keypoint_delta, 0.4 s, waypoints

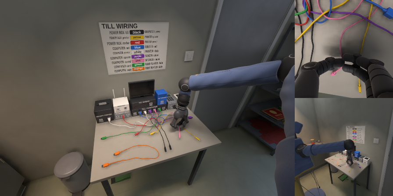R 232 667 638, 0 100 -1, 90 1 43, 0, tips 0 -11 159, 15 6 160, -15 6 160. Base. Head -17 32. Camera 1501, 0 54 84, 100 0 0

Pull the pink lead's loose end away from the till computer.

R500523504500500502500500502t500507496i500493497m500496497 B500500500
